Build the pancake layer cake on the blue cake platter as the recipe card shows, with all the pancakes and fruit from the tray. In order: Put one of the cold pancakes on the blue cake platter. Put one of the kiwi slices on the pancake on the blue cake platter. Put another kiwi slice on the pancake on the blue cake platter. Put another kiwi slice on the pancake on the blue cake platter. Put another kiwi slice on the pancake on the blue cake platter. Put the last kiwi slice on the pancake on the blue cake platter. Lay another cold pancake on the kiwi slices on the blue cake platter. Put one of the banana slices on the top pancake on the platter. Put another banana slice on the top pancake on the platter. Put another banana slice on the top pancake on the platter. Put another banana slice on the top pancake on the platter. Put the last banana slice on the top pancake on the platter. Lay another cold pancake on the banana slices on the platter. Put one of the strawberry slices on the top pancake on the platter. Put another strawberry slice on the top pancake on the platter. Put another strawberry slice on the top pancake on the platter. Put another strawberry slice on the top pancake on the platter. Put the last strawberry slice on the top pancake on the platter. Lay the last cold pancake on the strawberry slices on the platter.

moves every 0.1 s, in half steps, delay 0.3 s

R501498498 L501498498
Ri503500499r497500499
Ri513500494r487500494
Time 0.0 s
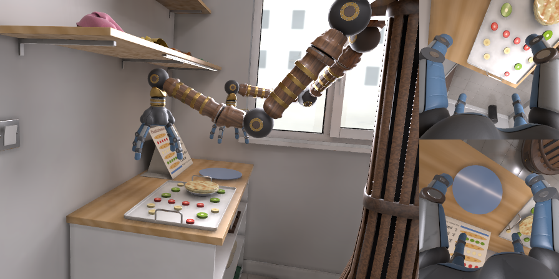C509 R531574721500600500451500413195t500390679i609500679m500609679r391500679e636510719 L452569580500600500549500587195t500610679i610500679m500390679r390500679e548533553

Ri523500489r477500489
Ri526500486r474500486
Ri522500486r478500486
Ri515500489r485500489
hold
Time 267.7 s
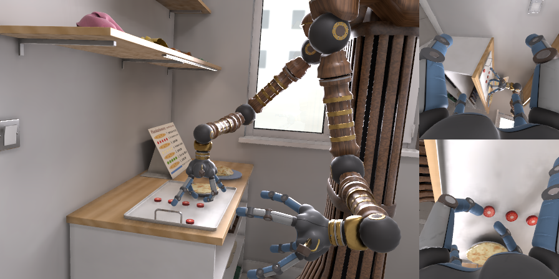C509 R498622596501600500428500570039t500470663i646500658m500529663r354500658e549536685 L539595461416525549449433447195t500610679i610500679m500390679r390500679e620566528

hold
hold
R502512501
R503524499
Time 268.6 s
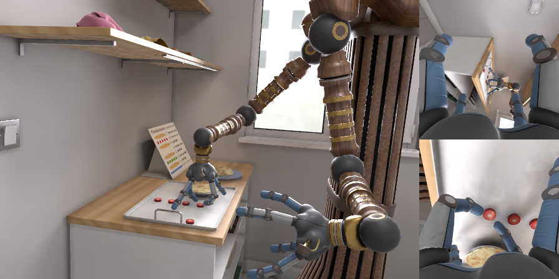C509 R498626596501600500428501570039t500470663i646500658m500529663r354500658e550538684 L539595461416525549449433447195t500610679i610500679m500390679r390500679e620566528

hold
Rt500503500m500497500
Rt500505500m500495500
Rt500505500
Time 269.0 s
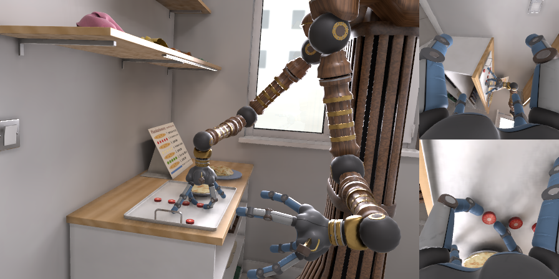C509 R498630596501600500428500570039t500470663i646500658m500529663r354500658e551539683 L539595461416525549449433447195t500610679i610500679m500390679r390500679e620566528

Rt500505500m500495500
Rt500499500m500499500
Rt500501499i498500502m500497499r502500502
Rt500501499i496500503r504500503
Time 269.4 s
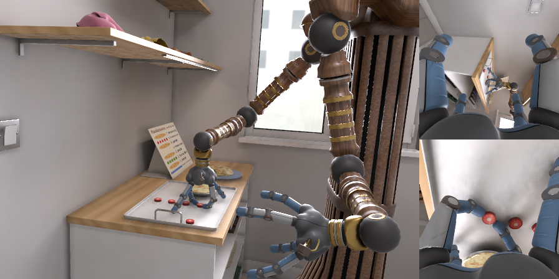C509 R498630596500600500428500570030t500475663i646500658m500525663r354500658e551539683 L539595461416525549449433447195t500610679i610500679m500390679r390500679e620566528

Ri495500504r505500504
Ri496500503r504500503
Ri494500505r507500505
Ri494500505
R502496501r505500504
R502492501i497500502e494494503
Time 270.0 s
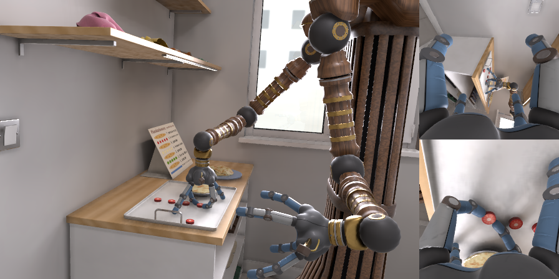C509 R498630596500600500428500570028t500476662i641500662m500524662r359500662e551539683 L539595461416525549449433447195t500610679i610500679m500390679r390500679e620566528

R502486501e493492505
R502482501r502500501e495494504
R501472503i498500501e494492506
R501464503e493490508
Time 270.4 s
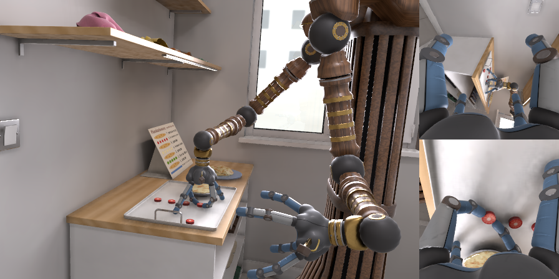C509 R498629596500600500428500570028t500476662i637500665m500524662r364500666e551539684 L539595461416525549449433447195t500610679i610500679m500390679r390500679e620566528

R502456501e492488509
R503454502e491488508
R503458502e492490507
R502468501e491492504
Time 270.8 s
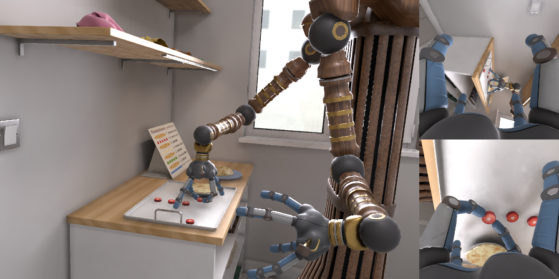C509 R498623596500600500428500570028t500476662i634500667m500524662r366500667e549537685 L539595461416525549449433447195t500610679i610500679m500390679r390500679e620566528

R502480501e493494500
R502488501
hold
hold
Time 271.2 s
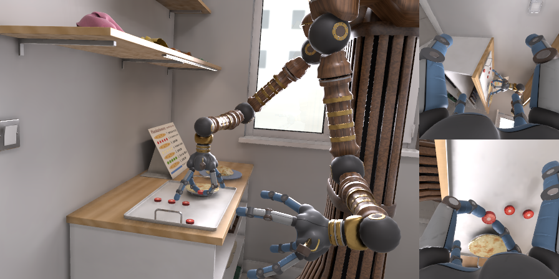C509 R498614596500600500428500570028t500476662i634500667m500524662r366500667e548535687 L539595461416525549449433447195t500610679i610500679m500390679r390500679e620566528

R502498501
hold
R502496504
R506488513
R507478527
R510480554
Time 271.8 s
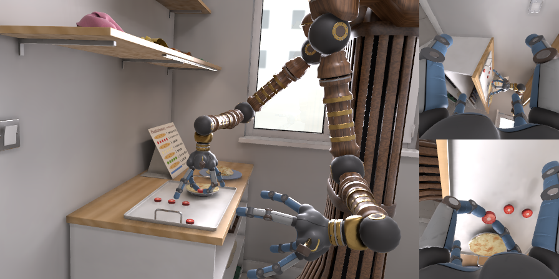C509 R498613596501600500428500570028t500476662i634500667m500524662r366500667e547534687 L539595461416525549449433447195t500610679i610500679m500390679r390500679e620566528

R514488580e532492564
R519496596500502500500e542488575
R520498606e549486579
R521498609e555486577
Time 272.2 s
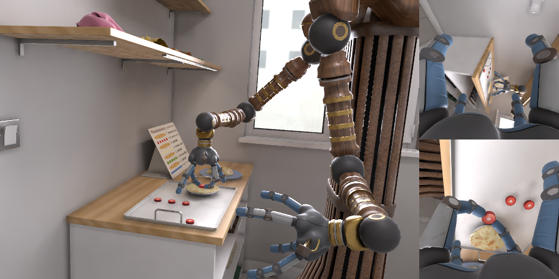C509 R499610605500600500428500570028t500476662i634500667m500524662r366500667e550534693 L539595461416525549449433447195t500610679i610500679m500390679r390500679e620566528

R521500609e557482574
R519500608e556478571
R520498606e556476567
R522498607e558474563
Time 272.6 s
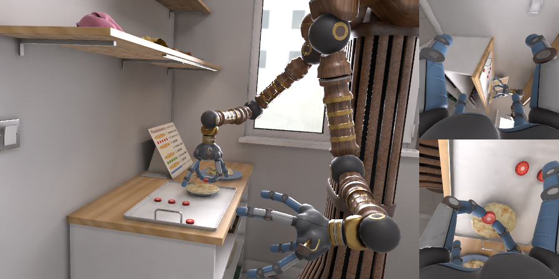C509 R503610627500600499429500570028t500476662i634500667m500524662r366500667e562531711 L539595461416525549449432447195t500610679i610500679m500390679r390500679e620566528

R522500607e560470560
R519500608e560468557
R520498606e560468553
R520498606e560468548
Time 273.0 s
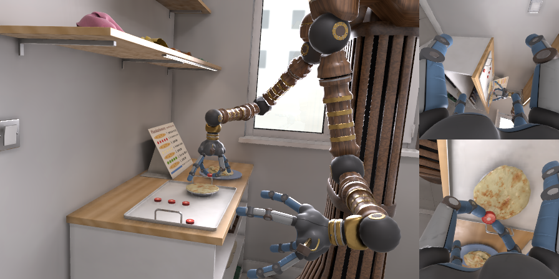C509 R508610651500600500429500570028t500476662i634500667m500524662r366500667e576526726 L539595461416525549449432447195t500610679i610500679m500390679r390500679e620566528

R520498606e559468543
R519498608e558466540
R520498606e555466536
R520500606503502499500e551466532
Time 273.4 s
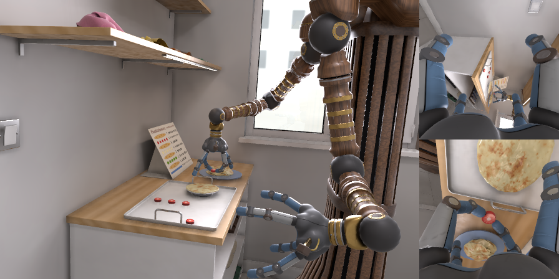C509 R512610674500600499429500570028t500476662i634500667m500524662r366500667e590519738 L539595461416525549449432447195t500610679i610500679m500390679r390500679e620566528

R521500604e551468527
R520498606e551468524
R520498606e547468522
R520498606e545470519
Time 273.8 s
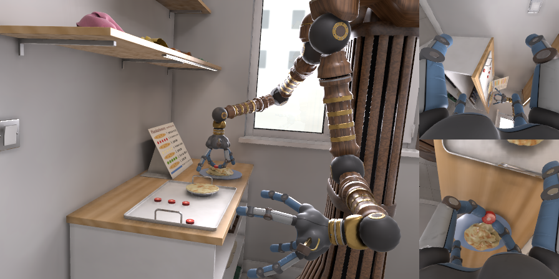C509 R516610698500600500429500571028t500476662i634500667m500524662r366500667e602512745 L539595461416525549449432447195t500610679i610500679m500390679r390500679e620566528

R520498606e539472516
R519498603e536476514
R520502599e531480511
R516512581500502500500e520490505
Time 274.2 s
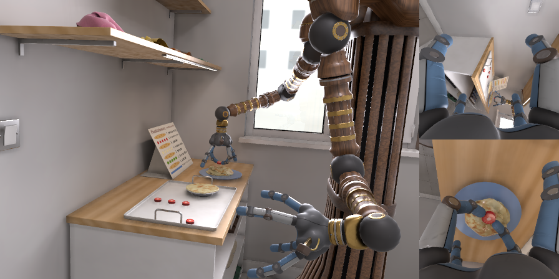C509 R521610721500600500429500571028t500476662i634500667m500524662r366500667e613505750 L539595461416525549449432447195t500610679i610500679m500390679r390500679e620566528

R511522557e510500499
R506524529e502508497
R504520509502500501500e498510496
R501516498
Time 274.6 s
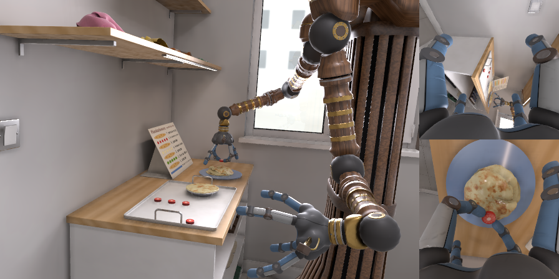C509 R524612741500600500430501571028t500476662i634500667m500524662r366500667e619501752 L540595461416525549449432447195t500610679i610500679m500390679r390500679e620566528

R500512496
R502510497
R501508498
Rt500499500i503500498m500500499r497500498
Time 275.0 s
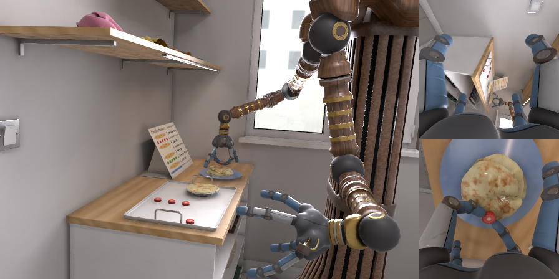C509 R525617743500600500430500571028t500476662i634500667m500524662r366500667e619503751 L539595461416525549449432447195t500610679i610500679m500390679r390500679e620566528

R501500498t500498500i508500494m500502500r492500494
Rt500496501i511500492m500504501r490500492
Ri509500493m500504501r491500493
hold
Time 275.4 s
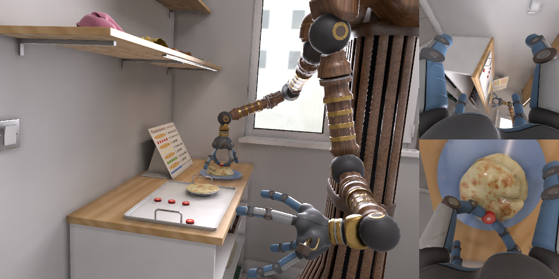C509 R525618743500600500430500571028t500476662i634500666m500524662r366500666e619504751 L539595461416525549449432447195t500610679i610500679m500390679r390500679e620566528

hold
hold
hold
hold
hold
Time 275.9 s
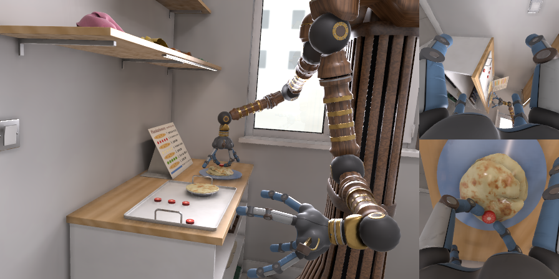C509 R525619743500600500430500571036t500472663i645500658m500528663r354500658e619505751 L539595461416525549449432447195t500610679i610500679m500390679r390500679e620566528

hold
R500496496
hold
R502498497
R502498497
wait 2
R501486498t500499500m500501500
R500474493500502500500
R495462476500504500500t500499500
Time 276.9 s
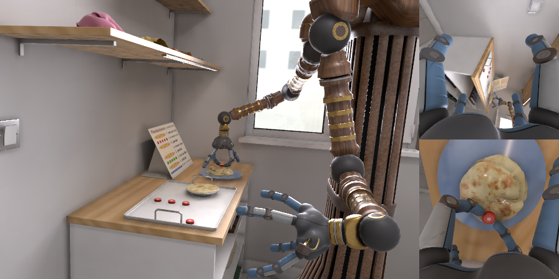C509 R525618743500600500430500571036t500472663i645500658m500528663r354500658e619505751 L539595461416525549449432447195t500610679i610500679m500390679r390500679e620566528

R489458455500504500500m500501500
R480470426500504500500e477498500
R473484402500504500500e460510493
R470494391500504500500e452522487
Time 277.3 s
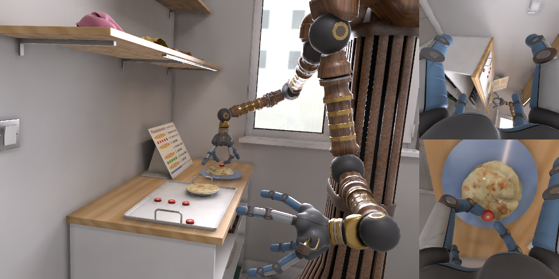C509 R524613740500600500431500572038t500471663i645500658m500529663r354500658e620503751 L539595461416525549449432447195t500610679i610500679m500390679r390500679e620566528

R470498391500504500500e450528483
R470498391500504500500e446532478
R470498391500504500500e442532476
R470498391500504500500e440532472
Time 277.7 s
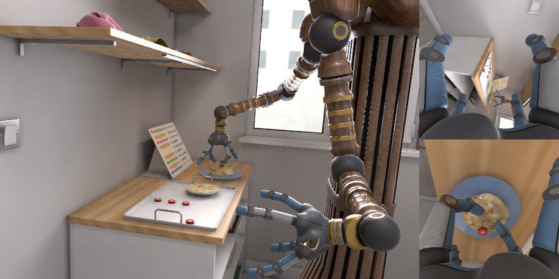C509 R517610719500600500433500575038t500471663i645500658m500529663r354500658e613505750 L539595461416525549449432447195t500610679i610500679m500390679r390500679e620566528

R470498391500504500500e438534467
R469498393e437532464
R471500394499504502500e435532461
R472498392e435532456
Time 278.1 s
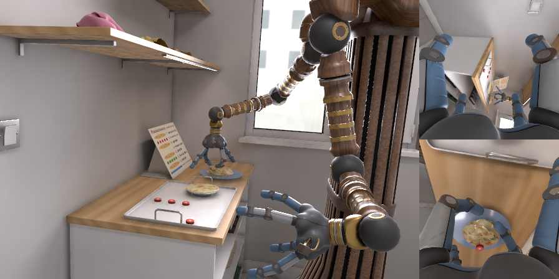C509 R510609696500600501436500577039t500471663i645500658m500529663r354500658e600512745 L539595461416525549449432447195t500610679i610500679m500390679r390500679e620566528

R470498391499504502500e434532451
R471498394500504500500e431530447
R471498394500504500500e432528442
R471500394499504502500e434524439
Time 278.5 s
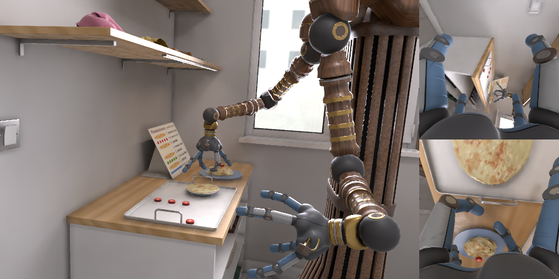C509 R503609672500600500438500579039t500471663i646500658m500529663r354500658e586519737 L539595461416525549449432447195t500610679i610500679m500390679r390500679e620566528

R470500391499504502500e434522435
R471498394499504502500e434520430
R471498394e438518428
R471498394499504502500e437514425
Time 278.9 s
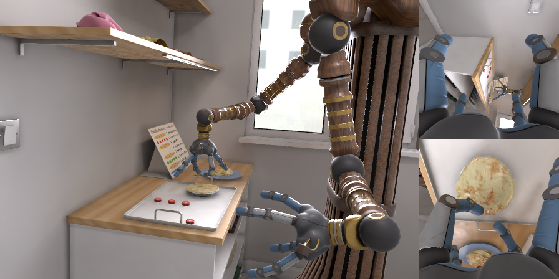C509 R496610649500600500441500581039t500471663i646500658m500529663r354500658e570525724 L539595461416525549449432447195t500610679i610500679m500390679r390500679e620566528

R473500395e439510421
R471500394499504502500e443506419
R472502396499504502500e446504416
R475522410499504502500e458506421
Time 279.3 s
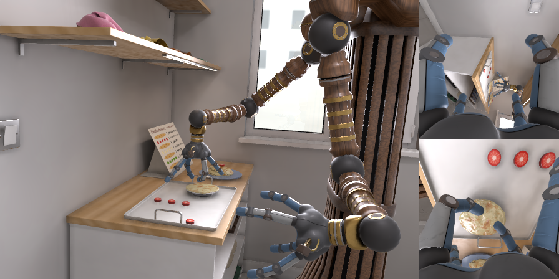C509 R490610625501600500444500583039t500471663i646500658m500529663r354500658e556528708 L539595461416525549449432447195t500610679i610500679m500390679r390500679e620566528

R479540428498504503500e473510430
R488548456498504503500e492514454
R497546485
R500532500499502502500
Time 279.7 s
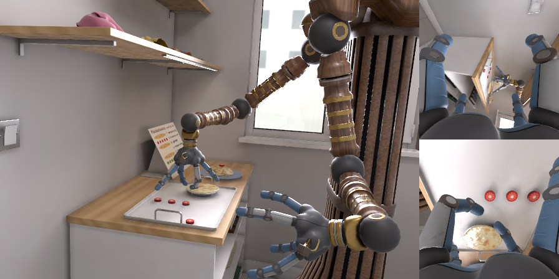C509 R483613604501600501446500584039t500471663i646500658m500529663r354500658e544529690 L539595461416525549449433447195t500610679i610500679m500390679r390500679e620566528

R500514504499504502500
R501502503
R502500504499500502500
hold
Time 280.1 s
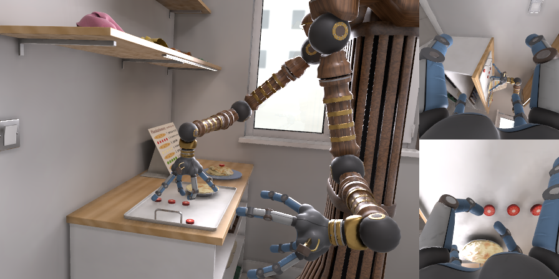C509 R482622600501600501448500586039t500471663i646500658m500529663r354500658e543532682 L539595461416525549449432447195t500610679i610500679m500390679r390500679e620566528

R502498501
R502500501
R502512501
R503524499
R504528498
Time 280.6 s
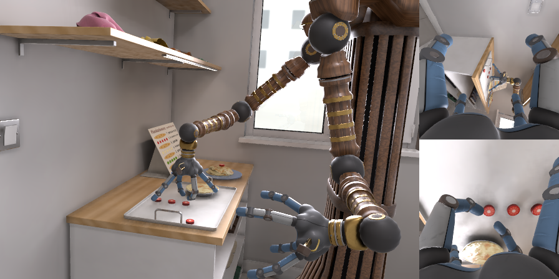C509 R482622600500600500449500586039t500471663i646500658m500529663r354500658e543533682 L539595461416525549449433447195t500610679i610500679m500390679r390500679e620566528

R504524500
R503518502e499500495
R502512501
R502506501
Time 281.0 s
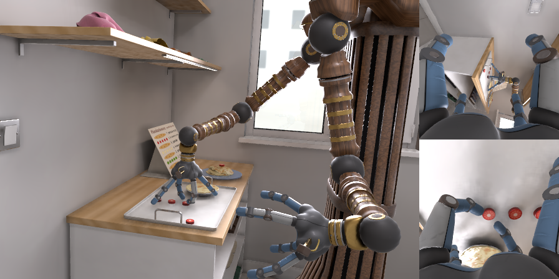C509 R482626600500600500449500586039t500471663i646500658m500529663r354500658e544534680 L539595461416525549449433447195t500610679i610500679m500390679r390500679e620566528

hold
Rt500503500m500497500
Rt500505500m500495500
Rt500505500m500495500
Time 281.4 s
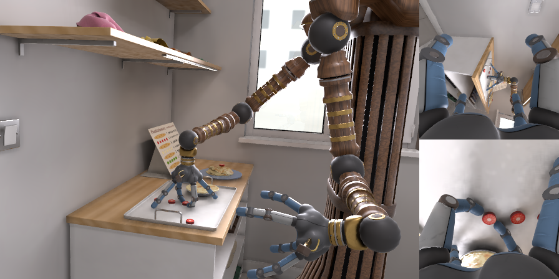C509 R482629600500600500449500586038t500471663i646500658m500529663r354500658e544534680 L539595461416525549449433447195t500610679i610500679m500390679r390500679e620566528

R502500501t500505500m500495500
Rt500501499m500498499
Rt500501499i498500502m500497498r504500504
Rt500502499i496500503m500497498r506500505
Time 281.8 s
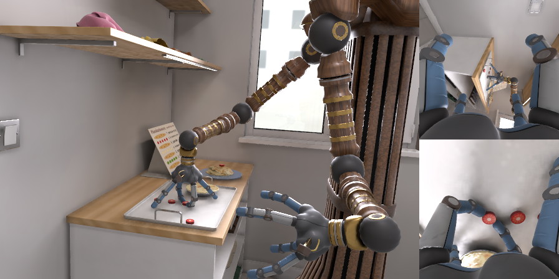C509 R482630600500600500449500586030t500476663i646500658m500525663r354500658e544535680 L539595461416525549449433447195t500610679i610500679m500390679r390500679e620566528

Ri495500504m500497499r506500505
Ri496500503
Ri494500505r505500503
Ri494500505r505500503
R502496501r505500503
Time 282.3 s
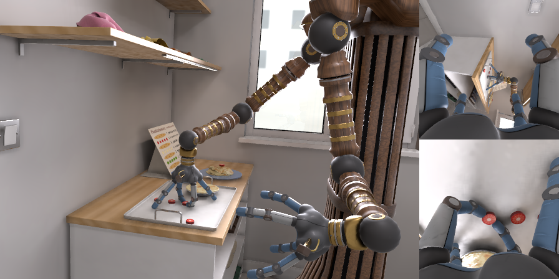C509 R482630600500600500449500586027t500477662i641500662m500524662r360500663e544535680 L539595461416525549449433447195t500610679i610500679m500390679r390500679e620566528

R502492501i498500502
R502486501
R502480501i501500499
R502472501i502500498
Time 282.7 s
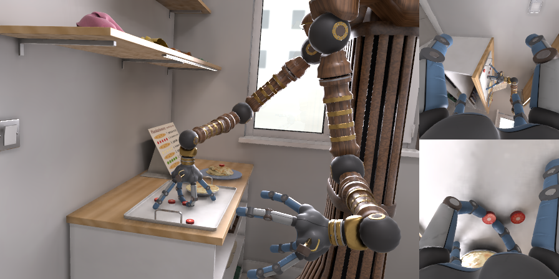C509 R482629600500600500449500586027t500477663i637500665m500524663r364500665e544534680 L539595461416525549449433447195t500610679i610500679m500390679r390500679e620566528

R503464502
R503456502i499500501r500500501e490486513
R502454501i496500502e487484511
R501458503i497500502e489486507
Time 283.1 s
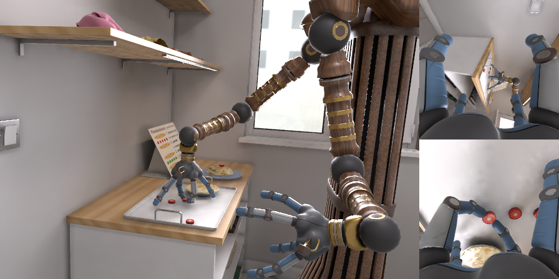C509 R482624600500600500449500586026t500477663i638500665m500524663r366500666e544534681 L539595461416525549449433447195t500610679i610500679m500390679r390500679e620566528

R502468501i499500500
R502480501i499500500
R502488501i499500501
R502492501
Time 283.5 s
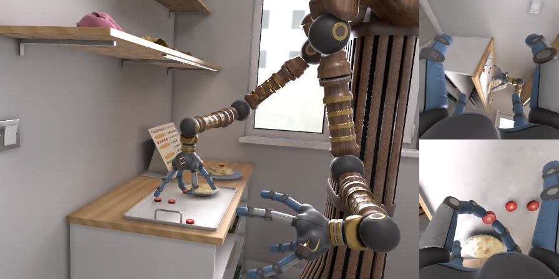C509 R482615600500600500449500586026t500477663i635500666m500524663r365500667e542531684 L539595461416525549449433447195t500610679i610500679m500390679r390500679e620566528

hold
hold
hold
hold
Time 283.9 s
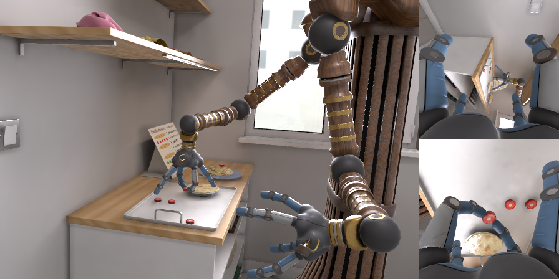C509 R482613600500600500449500586026t500477663i635500667m500524663r366500667e542530684 L539595461416525549449433447195t500610679i610500679m500390679r390500679e620566528

hold
R502500504
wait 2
R503498502
hold
R502496504
R505488515
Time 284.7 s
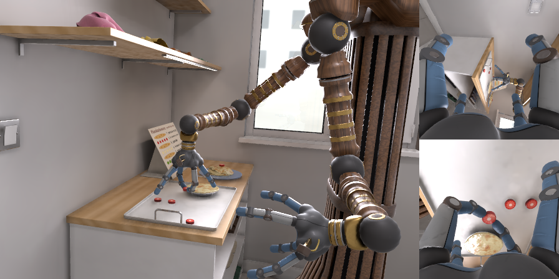C509 R482613600500600500449500586026t500477663i634500667m500524663r366500667e542530684 L539595461416525549449433447195t500610679i610500679m500390679r390500679e620566528

R508478530
R514480556e519494548
R519488580e532496564
R524496599e545498574
R526498607e553498576
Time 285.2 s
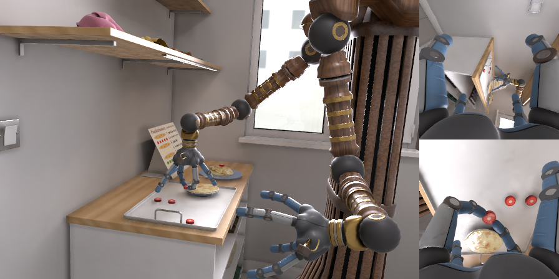C509 R483611603500600500449500586026t500477663i634500667m500524663r366500667e544530688 L539595461416525549449433447195t500610679i610500679m500390679r390500679e620566528

R526498612501498498500e556494576
R526500612e558490572
R527500610e560488569
R527500610e559484566
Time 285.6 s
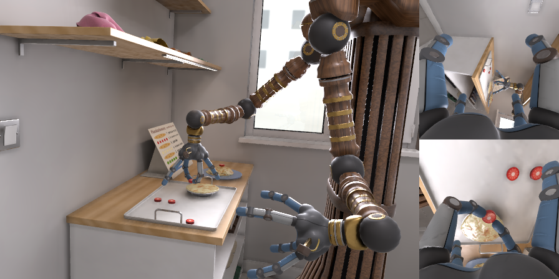C509 R487610620499600500449500586026t500477663i634500667m500524663r366500667e554530704 L539595461416525549449433447195t500610679i610500679m500390679r390500679e620566528

R526498612e560480564
R524498611e560478560
R525500609e561478555
R525498609501498498500e561476551
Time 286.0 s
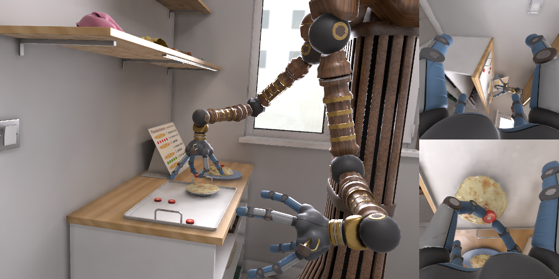C509 R493610647499600500448500585026t500477663i634500667m500524663r366500667e568527719 L539595461416525549449432447195t500610679i610500679m500390679r390500679e620566528

R525498609e560474548
R527498610e559472545
R528500608e558474540
R524498611e555472536
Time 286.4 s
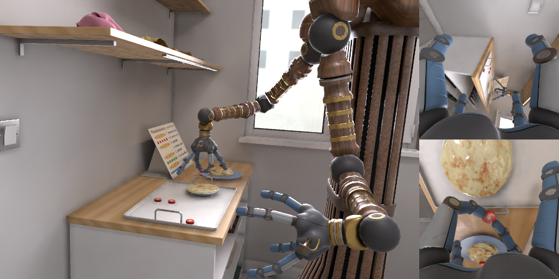C509 R499610671500600500447500585026t500477663i634500667m500524663r366500667e582523732 L539595461416525549449432447195t500610679i610500679m500390679r390500679e620566528

R525498609e553472532
R525498609e550474529
R525498609e548474525
R525498606e545474521
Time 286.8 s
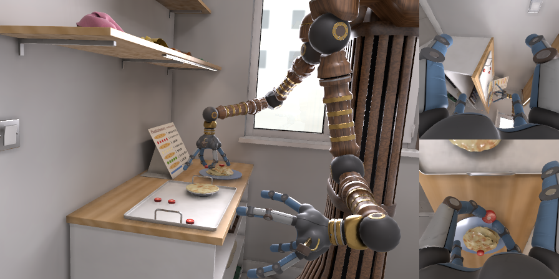C509 R504610695500600500447500585026t500477663i634500667m500524663r366500667e595517741 L539595461416525549449432447195t500610679i610500679m500390679r390500679e620566528

R526500607500498500500e540476518
R524504603e535480515
R521512584e523488508
R515520559
